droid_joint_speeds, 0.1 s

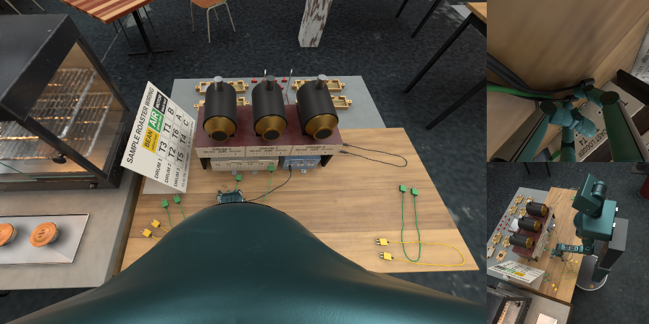R joints -6 -12 100 0 -87 -5, 405 43 8, 66 13 -74, 73 14 67, 29, tips 0 29 106, 17 10 152, -16 9 152. Torso joints 834. Base. Head -3 60. Camera 96 -3 852, 50 -2 -87, -5 -100 0

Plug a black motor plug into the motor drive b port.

[0.02, 0.00, 0.01, 0.00, -0.01, -0.02, 0.80, 0.000, 0.000, 0.000, 0.005, 0.006, 0.012, 0.000, 0.000, 0.000, 0.000, 0.000, 0.000, 0.00, 0.00, 0.00]
